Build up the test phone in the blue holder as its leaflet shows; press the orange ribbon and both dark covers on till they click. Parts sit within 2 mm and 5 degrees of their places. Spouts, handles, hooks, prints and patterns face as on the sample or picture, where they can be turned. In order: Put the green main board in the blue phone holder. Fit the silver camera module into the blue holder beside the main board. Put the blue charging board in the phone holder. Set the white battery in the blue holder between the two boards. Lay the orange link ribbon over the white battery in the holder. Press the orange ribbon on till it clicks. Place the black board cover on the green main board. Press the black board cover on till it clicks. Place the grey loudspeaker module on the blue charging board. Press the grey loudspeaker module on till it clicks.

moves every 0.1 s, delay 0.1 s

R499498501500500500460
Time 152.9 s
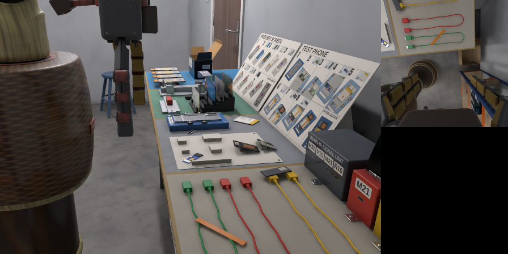C520 R475541374500600500510500401132e426396427

R502500505500500500460
R506502511500500500460
R513506520
R520509528
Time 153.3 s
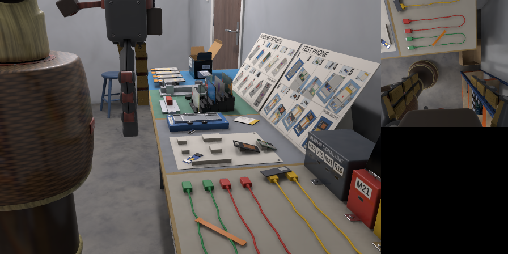C520 R477542377500600500510500400132e427396428

R525511535500499501500
R528512539500499502460
R529513541499499503460
R529513541499499504460
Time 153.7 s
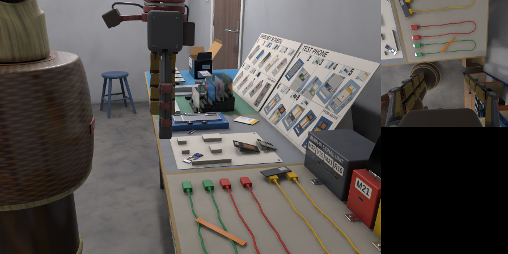C520 R489548392497600499511499401105e435399432

R528514541500498504460
R528514541500498505467
R529513541500498505500
R529513541500498505500
